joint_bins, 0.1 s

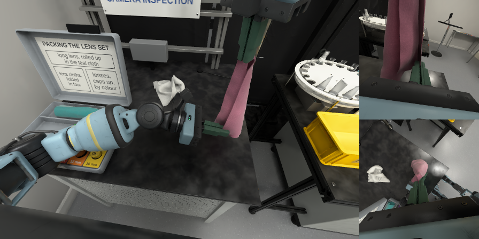R joints 147 18 -85 86 108 -108 115, 496 -76 324, 10 -11 -99, -71 -71 1, 2. L joints 83 30 -67 107 103 -31 -44, 467 -79 115, 3 -98 -21, -100 -3 0, 2. Torso joints 362. Base. Head 8 50. Camera 206 11 458, 64 9 -77, 14 -99 0

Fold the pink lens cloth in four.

128 128 128 128 128 129 130 0 133 132 122 133 122 133 138 0 128 128 128 128 128 128
